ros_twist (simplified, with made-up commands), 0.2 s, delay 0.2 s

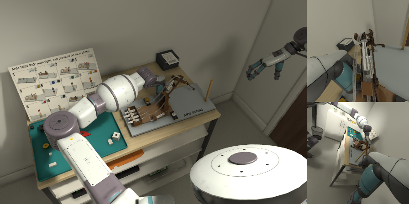R 804 -449 223, 0 1 -100, 9 100 1, 119, tips 21 -14 152, 30 130 154, 6 130 155. L 866 72 63, -6 -18 -98, -95 33 0, 25, tips 22 -33 153, 34 -80 155, 9 -78 154. Base. Camera -36 240 1015, 66 -9 -75, -10 -99 4

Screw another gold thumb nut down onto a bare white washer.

right_twist: {linear: {x: 0.000, y: 0.000, z: 0.000}, angular: {x: 0.00, y: 0.00, z: 0.00}}
right_gripper: {position: 0.119}
right_thumb: {thumb_x: 0.000, thumb_y: 0.000, thumb_z: 0.000}
right_index: {index_x: 0.000, index_y: 0.000, index_z: 0.000}
right_middle: {middle_x: 0.000, middle_y: 0.000, middle_z: 0.000}
left_twist: {linear: {x: 0.002, y: -0.004, z: -0.001}, angular: {x: 0.01, y: 0.00, z: -1.19}}
left_gripper: {position: 0.002}
left_thumb: {thumb_x: 0.007, thumb_y: -0.073, thumb_z: -0.030}
left_index: {index_x: -0.005, index_y: 0.037, index_z: -0.014}
left_middle: {middle_x: -0.003, middle_y: 0.035, middle_z: -0.014}
cmd_vel: {linear: {x: 0.000, y: 0.000}, angular: {z: 0.00}}
